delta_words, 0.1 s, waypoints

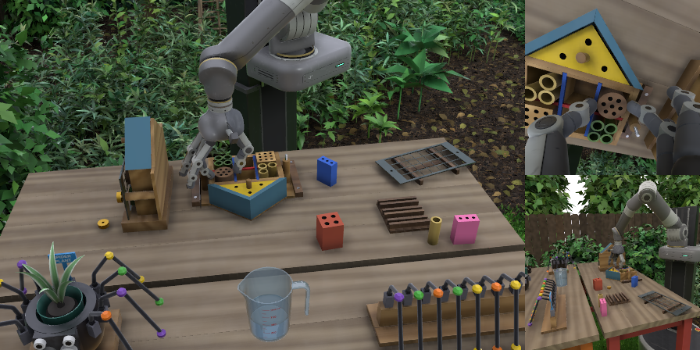R -130 777 1191, -3 100 -2, -94 -4 -34, 48, tips 0 -38 176, 30 95 176, 0 34 179, -30 99 175. Base. Camera 863, -2 56 83, 100 4 0

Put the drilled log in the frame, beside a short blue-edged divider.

R right 1 up 1 away 1 open 8t500497500i500512493m500506500r500510494 B500500499
